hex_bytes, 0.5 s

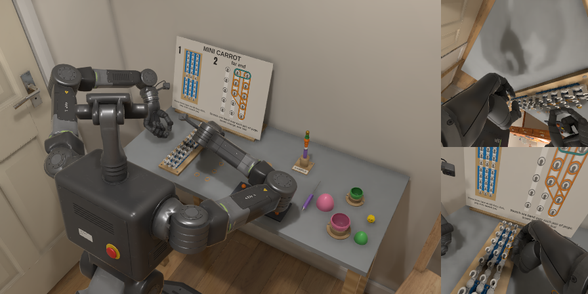R -125 1102 1216, -36 88 31, 54 -7 84, 0, tips 15 44 106, 19 53 109, 6 45 63, -10 43 56, -22 41 51. L -249 1072 1223, 65 28 -71, 51 -85 13, 1, tips 18 -35 106, 18 -59 108, 6 -43 74, -10 -40 66, -22 -39 59. Base. Camera 1132, -4 69 73, 100 5 0

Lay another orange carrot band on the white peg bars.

7EE7FC8127D6814843FFF800800800800800800800800800800800800800800800800800800800800800FD0800800800800800800800800800800800800800800800800800800
